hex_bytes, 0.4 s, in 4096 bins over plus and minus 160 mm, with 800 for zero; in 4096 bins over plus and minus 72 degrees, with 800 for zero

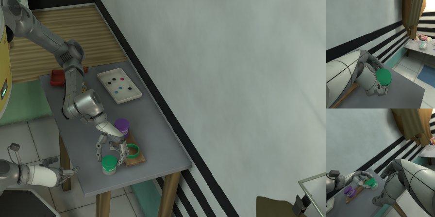R -189 1228 1021, 40 44 81, 89 0 -45, 44, tips 12 9 134, 16 93 136, 7 47 80, -11 43 71. L -43 1307 1120, -6 89 -45, -99 0 12, 53, tips 13 -15 134, 26 -84 136, 7 -83 135, -11 -43 71. Camera 2162, 8 67 74, 99 -12 0

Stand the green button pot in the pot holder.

80080080080080080091F8008008008008008008008008008008008008227FC7AA800800800AB48106FB7CE7F988D7EE7F88827E58007F87C2
